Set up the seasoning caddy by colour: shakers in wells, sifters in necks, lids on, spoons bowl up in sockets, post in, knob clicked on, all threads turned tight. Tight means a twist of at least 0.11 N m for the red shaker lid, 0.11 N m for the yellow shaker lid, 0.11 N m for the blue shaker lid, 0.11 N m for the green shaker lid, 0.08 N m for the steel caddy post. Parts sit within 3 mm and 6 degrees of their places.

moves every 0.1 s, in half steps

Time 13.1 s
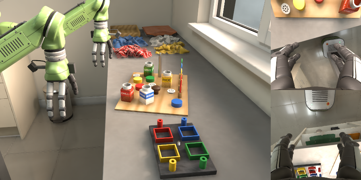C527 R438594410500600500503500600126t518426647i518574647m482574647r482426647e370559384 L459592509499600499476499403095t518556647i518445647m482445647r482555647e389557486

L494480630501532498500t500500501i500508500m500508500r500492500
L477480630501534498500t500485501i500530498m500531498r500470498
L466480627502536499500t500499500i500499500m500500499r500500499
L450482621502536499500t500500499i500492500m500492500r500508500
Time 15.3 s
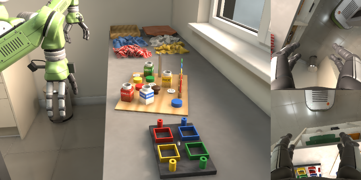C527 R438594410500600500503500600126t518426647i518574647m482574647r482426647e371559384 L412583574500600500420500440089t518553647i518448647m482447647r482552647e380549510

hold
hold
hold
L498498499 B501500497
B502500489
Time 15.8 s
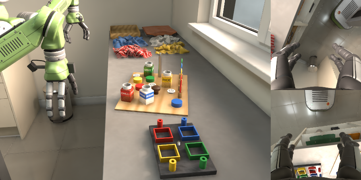C527 R438594410500600500503500600126t518426647i518574647m482574647r482426647e371559384 L413583573500600500419500441089t518553647i518448647m482447647r482552647e380549510

B504499478
B506499467
B509499457
B511498449
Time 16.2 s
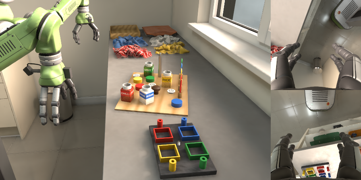C527 R438594399500600500514500599126t518426647i518574647m482574647r482426647e369559381 L431583564500600500413500450089t518553647i518448647m482447647r482552647e390548506

B512498441
B513498434
B514497428
L496498499 B515497424
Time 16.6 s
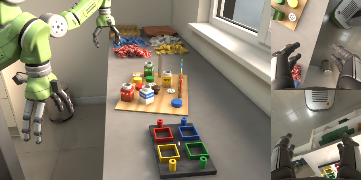C527 R435594379500600500534500594126t518426647i518574647m482574647r482426647e364559375 L463584542500600500405500469089t518553647i518448647m482447647r482552647e409548493

B515497421
B516497420
B516497422
B515497424
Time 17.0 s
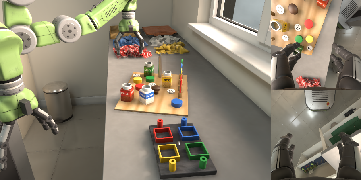C527 R427594356500600500555500583126t518426647i518574647m482574647r482426647e357559370 L493583508500600500400500492089t518553647i518448647m482447647r482552647e429548474

B514497427
B513498433
B512498440
B511498448
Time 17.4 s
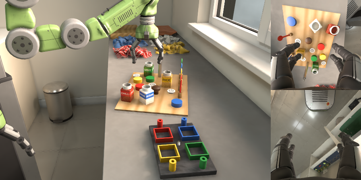C527 R417594340500600500570500571126t518426647i518574647m482574647r482426647e350559367 L510583476500600500401500512089t518553647i518448647m482447647r482552647e442548454

B509499456
B507499466
B504499476
B502500487
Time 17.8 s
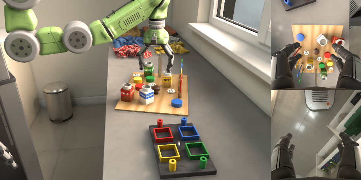C527 R411594332500600500577500564126t518426647i518574647m482574647r482426647e346559366 L517584459500600500402500521089t518553647i518448647m482447647r482552647e447548443

hold
hold
hold
hold
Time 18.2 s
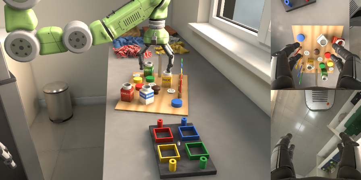C527 R410594333500600500577500564126t518426647i518574647m482574647r482426647e346559366 L517583460500600500402500521089t518553647i518448647m482447647r482552647e447549442

hold
hold
hold
hold
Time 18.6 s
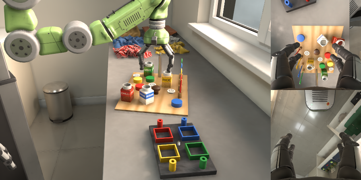C527 R410594333500600500577500564126t518426647i518574647m482574647r482426647e346559366 L517583459500600500402500521089t518553647i518448647m482447647r482552647e447549442

L479504506500488500500
L459512511500472500500t500496500i500502500m500502500r500498500
L452516515499448498500t500491500i500507500m500507500r500493500
L450516514499426498500t500488500i500511500m500511500r500489500
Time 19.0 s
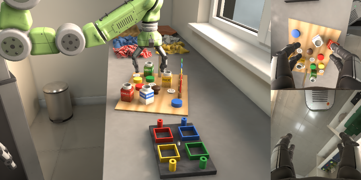C527 R410594333500600500577500564126t518426647i518574647m482574647r482426647e346559366 L509586462501600500400501492079t518546647i518451647m482451647r482549647e441550441

L452516513500416500500i500511500m500511500r500489500
L458516513501416502500t500495500i500510500m500510500r500490500
L460518513501416502500t500497500i500505500m500505500r500495500
L458516512500416500500t500497500i500503500m500503500r500497500
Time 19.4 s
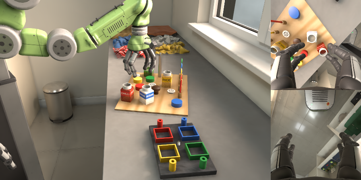C527 R410594333500600500577500564126t518426647i518574647m482574647r482426647e346559366 L500590464500600500424500435061t518539647i518462647m482462647r482538647e433554440

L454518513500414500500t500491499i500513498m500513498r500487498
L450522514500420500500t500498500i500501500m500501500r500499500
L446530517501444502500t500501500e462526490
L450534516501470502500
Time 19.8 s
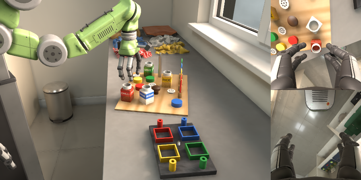C527 R410594333500600500577500564126t518426647i518574647m482574647r482426647e346559366 L490596468500600500465500406055t518536647i518464647m482464647r482536647e425559438

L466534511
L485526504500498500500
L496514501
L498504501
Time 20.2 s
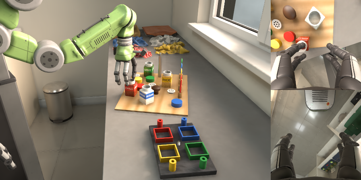C527 R410594333500600500577500564126t518426647i518574647m482574647r482426647e346559366 L487601468500600500467500405058t518537647i518463647m482463647r482537647e421563437

hold
hold
L504498515
L511498532500502500500
L515498546
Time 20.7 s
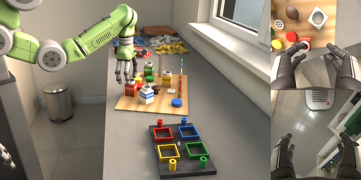C527 R410594333500600500577500564126t518426647i518574647m482574647r482426647e346559366 L488601472500600500467500406058t518537647i518463647m482463647r482537647e423563439

L514496550500502500500
L511496541
L507498525
L501498510
